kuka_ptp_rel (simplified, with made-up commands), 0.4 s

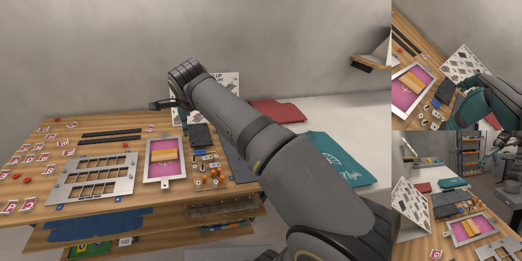R joints -26 -7 4 93 -19 62 34, 432 170 339, 0 0 -100, 100 0 0, 81, tips 13 -10 103, 18 89 104, 3 90 105. Torso joints 524. Base. Head -2 41. Camera 21 157 666, 75 -3 -66, -4 -100 0

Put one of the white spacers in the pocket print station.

PTP_REL {A1 -0.06, A2 -0.16, A3 0.12, A4 0.08, A5 -0.13, A6 0.10, A7 0.16}
SET_base({forward 75.9, left -51.0, turn_left 4.52})
